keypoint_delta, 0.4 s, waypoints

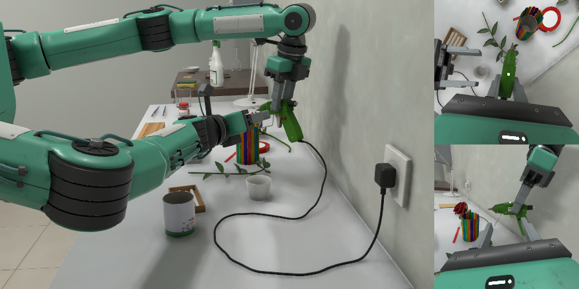R 79 257 1001, 69 3 72, 68 -37 -63, 64. L 150 234 1042, -17 98 13, 77 5 63, 27. Base. Camera 438, -1 30 95, 100 4 0

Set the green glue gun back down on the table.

R500500499 L540548506530503472530506497 B500500500
